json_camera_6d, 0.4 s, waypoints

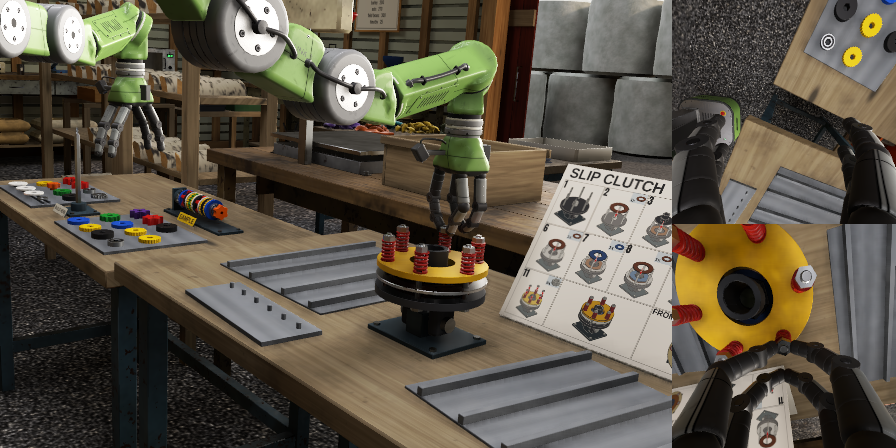R 197 3 1231, -5 98 22, -42 -22 88, 10, tips 18 -13 146, 18 13 145, -18 5 145, -18 -4 145. L -438 -164 1588, -5 97 22, 46 -18 87, 126, tips 19 74 147, 18 -74 147, -18 -74 146, -18 74 147. Base. Camera 1250, 6 -97 -22
{"right": {"position": [0.197, 0.003, 1.231], "rotation": [-0.904, 0.047, -0.425, -0.425, -0.216, 0.879], "gripper": 0.010, "thumb": [0.018, -0.013, 0.146], "index": [0.018, 0.013, 0.145], "middle": [-0.018, 0.005, 0.145], "ring": [-0.018, -0.004, 0.145]}, "left": {"position": [-0.438, -0.164, 1.588], "rotation": [-0.885, -0.150, 0.441, 0.463, -0.175, 0.869], "gripper": 0.126, "thumb": [0.019, 0.074, 0.147], "index": [0.018, -0.074, 0.147], "middle": [-0.018, -0.074, 0.146], "ring": [-0.018, 0.074, 0.147]}, "base": [0.000, 0.000, 0.000]}

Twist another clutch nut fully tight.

{"right": {"position": [0.198, 0.004, 1.228], "rotation": [-0.967, 0.003, -0.254, -0.248, -0.224, 0.943], "gripper": 0.000, "thumb": [0.019, 0.018, 0.126], "index": [0.017, -0.028, 0.117], "middle": [-0.018, -0.035, 0.112], "ring": [-0.018, 0.036, 0.111]}, "left": {"position": [-0.438, -0.164, 1.588], "rotation": [-0.885, -0.150, 0.441, 0.463, -0.175, 0.869], "gripper": 0.126, "thumb": [0.018, 0.073, 0.148], "index": [0.018, -0.073, 0.147], "middle": [-0.018, -0.075, 0.146], "ring": [-0.018, 0.075, 0.146]}, "base": [0.000, 0.000, 0.000]}
